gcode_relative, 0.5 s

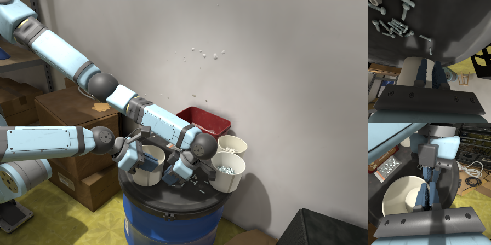R 652 343 596, 58 58 -57, 71 -71 0, 5. L 697 381 541, -50 -17 -85, 33 -94 0, 15. Camera 981 -98 1081, -40 76 -51, 85 52 10

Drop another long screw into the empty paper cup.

T1 G91 G1 X0.0 Y0.0 Z0.0 A0.0 B0.0 C0.0 S6.3
T2 G91 G1 X1.1 Y4.2 Z-16.2
